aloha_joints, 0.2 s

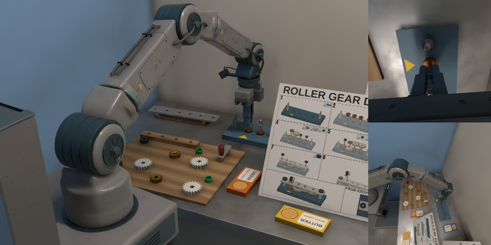R joints -5 60 -10 64 10 57 78, 719 3 58, 0 0 -100, 99 12 0, 9. Torso joints 596. Base. Camera -539 -693 765, 72 54 -44, 58 -81 -5
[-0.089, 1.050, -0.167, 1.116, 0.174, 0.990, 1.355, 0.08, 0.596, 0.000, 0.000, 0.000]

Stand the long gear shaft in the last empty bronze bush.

[-0.088, 1.069, -0.165, 1.114, 0.176, 0.972, 1.353, 0.00, 0.596, 0.000, 0.000, 0.000]
